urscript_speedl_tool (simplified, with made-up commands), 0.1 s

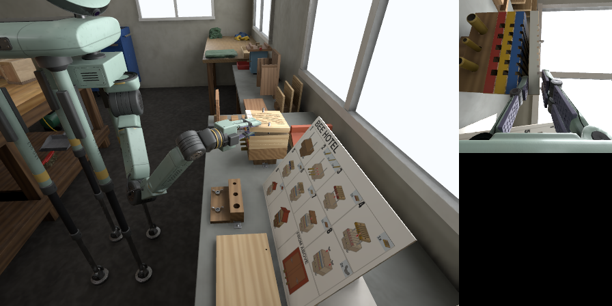R 73 387 733, 79 8 61, 6 -100 5, 23. Base. Camera 568, -1 56 83, 100 2 0

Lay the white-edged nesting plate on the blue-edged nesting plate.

speedl(in_tool([0.001, 0.007, -0.056, 0.00, 0.00, 0.00]), a=5)
rq_move(186)
set_base([0.000, 0.000, 0.00])
